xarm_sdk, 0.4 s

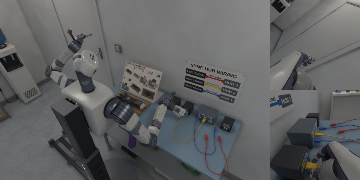R 612 -361 37, 64 -8 -77, -14 -99 -1, 6, tips 14 33 124, 16 63 126, 7 45 62, -10 43 56, -22 42 51. L 442 462 615, 100 1 3, 0 -98 18, 96, tips 15 12 123, 21 -106 124, 4 -106 125, -13 -107 122, -28 -104 102. Base. Camera -348 -709 1068, 59 53 -62, 61 -79 -9
right.set_servo_cartesian([611.6, -360.7, 36.8, -179.6, -39.9, -8.3])
right.set_gripper_position(55)
right.move_thumb(14.3, 32.9, 124.1)
right.move_index(15.9, 63.2, 125.6)
right.move_middle(7.0, 45.1, 62.5)
right.move_ring(-10.0, 43.0, 55.9)
right.move_little(-21.9, 42.0, 51.0)
left.set_servo_cartesian([442.4, 462.1, 615.2, 79.9, -79.5, 100.5])
left.set_gripper_position(850)
left.move_thumb(15.0, 12.0, 123.1)
left.move_index(21.1, -105.6, 124.2)
left.move_middle(4.0, -106.2, 125.3)
left.move_ring(-12.6, -106.9, 121.5)
left.move_little(-28.2, -104.4, 102.2)
base.move(0.0, 0.0, 0.0)

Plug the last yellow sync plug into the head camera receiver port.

right.set_servo_cartesian([605.4, -363.9, 44.5, -179.5, -39.8, -8.4])
right.set_gripper_position(137)
right.move_thumb(15.3, 25.9, 124.1)
right.move_index(14.6, 67.2, 125.5)
right.move_middle(6.0, 45.1, 69.8)
right.move_ring(-10.0, 41.8, 61.2)
right.move_little(-21.9, 40.8, 54.1)
left.set_servo_cartesian([443.1, 462.0, 614.9, 80.1, -79.5, 100.3])
base.move(0.0, -0.2, 0.0)
